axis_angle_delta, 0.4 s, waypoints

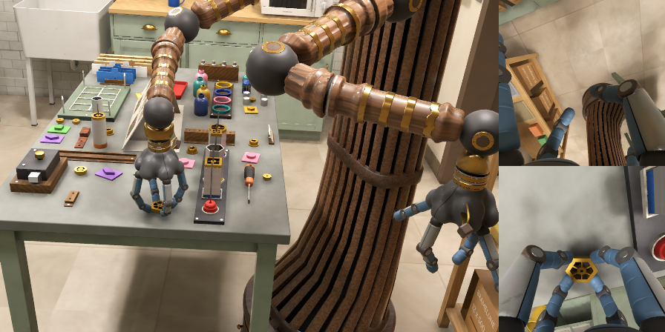R 648 110 22, 0 0 -100, -10 99 0, 45, tips 0 -33 178, 32 0 178, 0 32 178, -33 -1 178. L 208 739 208, 0 0 -100, 99 11 0, 45, tips 0 33 179, 145 0 158, 0 -32 179, -146 0 158. Base. Camera 928 1402 872, -34 -81 -48, -93 35 6

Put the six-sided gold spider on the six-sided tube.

right position: -1.2 -0.7 7.1; rotation: -0.01 -0.04 1.00 1.5; gripper: 3.1; thumb: 0.0 1.2 -0.5; index: -1.9 0.0 -0.9; middle: 0.0 -1.8 -0.8; ring: 1.8 0.1 -0.9
left position: 0.0 0.0 0.0; gripper: 4.5; thumb: 0.0 0.0 0.0; index: -0.1 0.0 0.1; middle: 0.0 0.0 0.0; ring: 0.0 0.0 0.0
base: 0.0 0.0 0.0
